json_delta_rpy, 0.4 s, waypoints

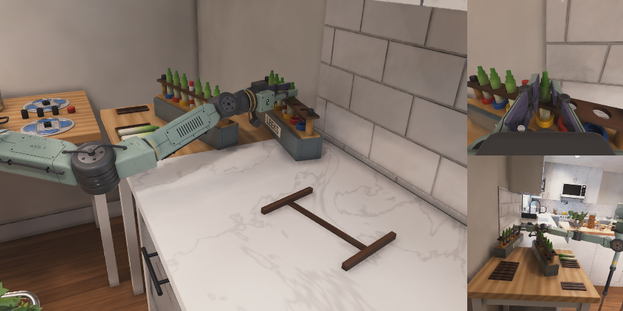R 1084 -105 163, 98 20 0, 20 -98 0, 21. Base. Camera 447 -1090 512, 38 82 -44, 91 -42 1

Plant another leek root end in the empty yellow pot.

{"arm": {"position": {"x": -0.1, "y": 0.1, "z": -5.5}, "rotation": {"roll": 0.1, "pitch": 0.2, "yaw": 0.0}, "grip": 0.15}, "base": {"forward": 0.2, "left": 0.1, "turn_left": 0.0}}
